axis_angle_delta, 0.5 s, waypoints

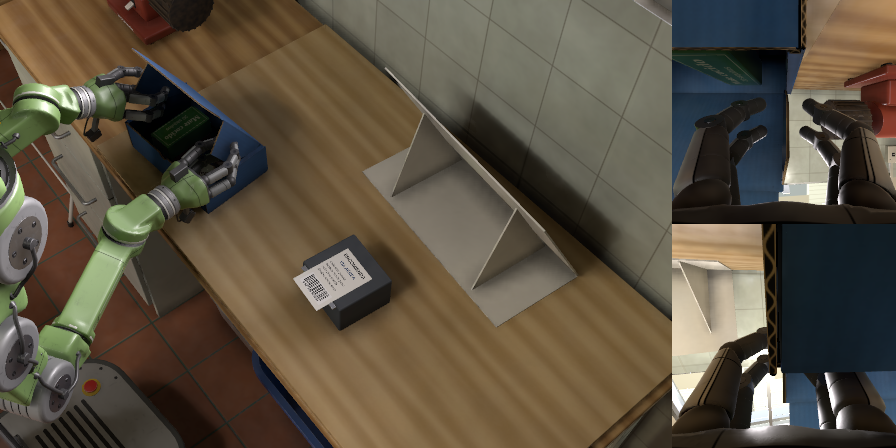R 541 -70 120, 100 5 -3, -6 100 -4, 0, tips 18 -5 146, 18 6 146, -18 7 146, -18 -5 145. L 529 154 128, 90 -1 -44, 2 100 2, 40, tips 19 28 147, 18 -28 147, -18 -28 146, -18 28 147. Base. Camera -13 -926 1298, 40 42 -82, 72 -70 0

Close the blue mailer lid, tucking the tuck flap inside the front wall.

right position: 0.0 0.0 0.0; rotation: 0.88 -0.47 0.11 0.3; thumb: 0.0 3.2 -2.2; index: 0.0 -4.1 -3.2; middle: 0.0 -4.1 -3.4; ring: 0.0 4.0 -3.2
left position: -6.2 1.1 3.1; gripper: 4.0; thumb: 0.0 0.0 0.0; index: 0.0 0.0 0.0; middle: 0.0 0.0 0.0; ring: 0.0 0.0 0.0
base: 0.0 0.0 0.0
